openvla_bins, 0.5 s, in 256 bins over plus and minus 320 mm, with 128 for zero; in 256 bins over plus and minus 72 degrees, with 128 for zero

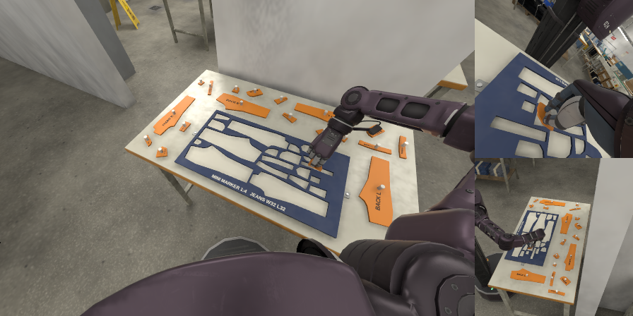R 259 14 546, 0 53 85, -67 63 -40, 6, tips 13 27 106, 20 43 106, 5 48 106, -8 34 51, -18 33 47. Base. Camera 1346, 0 -53 -85

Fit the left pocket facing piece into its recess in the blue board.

128 128 128 128 128 128 0 128 128 128 128 128 128 128 128 128 128 128 128 128 128 128 152 109 146
